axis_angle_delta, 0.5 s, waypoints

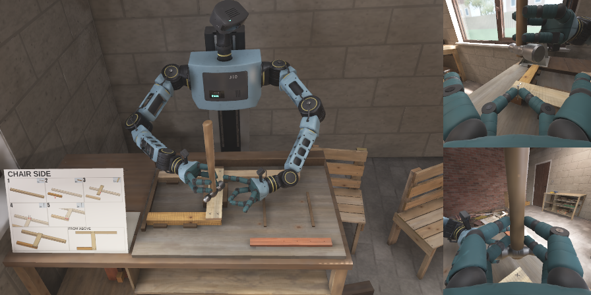R 672 -39 202, 60 80 0, 80 -60 0, 16, tips 19 -16 130, 19 16 131, -19 17 131, -19 -17 130. L 655 28 114, 40 -92 -1, -92 -40 0, 112, tips 19 91 116, 19 -91 117, -19 -6 131, -19 10 131. Base. Camera 1608 74 1083, -79 -6 -61, -3 100 -6

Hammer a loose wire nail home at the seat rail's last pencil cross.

right position: 0.0 -0.1 0.1; rotation: 0.91 -0.22 0.36 0.1; gripper: 0.1; thumb: 0.0 2.5 -1.3; index: 0.1 -3.7 -2.3; middle: 0.1 -3.6 -2.2; ring: 0.1 3.8 -2.5
left position: 2.2 -4.8 -0.8; rotation: -0.66 -0.28 0.69 2.1; thumb: 0.0 0.0 0.0; index: 0.0 0.1 0.0; middle: 0.0 0.2 -0.1; ring: 0.0 -0.2 -0.1
base: 0.0 0.0 0.0
